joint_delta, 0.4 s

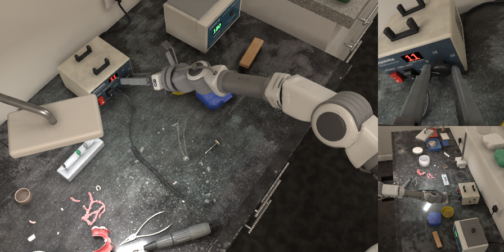R joints -27 77 25 44 -129 -10 -52, 673 577 48, 47 74 -48, 58 -66 -47, 29. Torso joints 223. Camera -7 497 921, 50 -6 -86, -14 -99 -2

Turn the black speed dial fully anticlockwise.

R465475497567419692388496
